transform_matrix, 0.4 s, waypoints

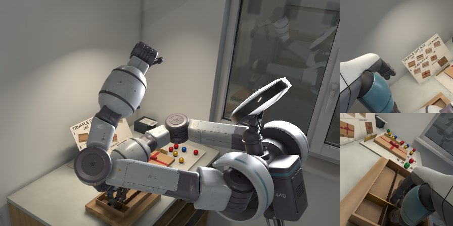R 620 233 920, 1 -7 -100, 9 -99 7, 14, tips 21 41 154, 34 75 154, 9 75 154. L 620 192 1435, 0 0 -100, -100 0 0, 119, tips 21 14 152, 30 -130 154, 6 -130 154. Base. Camera -295 1077 1971, 55 -72 -42, -77 -63 7
right matrix: 0.996 0.091 0.014 0.620 0.092 -0.993 -0.074 0.233 0.008 0.075 -0.997 0.920; gripper: 0.014; thumb: 0.021 0.041 0.154; index: 0.034 0.075 0.154; middle: 0.009 0.075 0.154
left matrix: 0.000 -1.000 -0.001 0.620 -1.000 0.000 0.002 0.192 -0.002 0.001 -1.000 1.435; gripper: 0.119; thumb: 0.021 0.014 0.152; index: 0.030 -0.130 0.154; middle: 0.006 -0.130 0.154
base: 0.000 0.000 0.000

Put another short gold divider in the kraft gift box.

right matrix: 0.996 0.091 0.014 0.620 0.092 -0.993 -0.074 0.231 0.008 0.075 -0.997 0.941; thumb: 0.021 0.040 0.153
left matrix: -0.001 -1.000 -0.001 0.620 -1.000 0.001 0.002 0.192 -0.002 0.001 -1.000 1.435
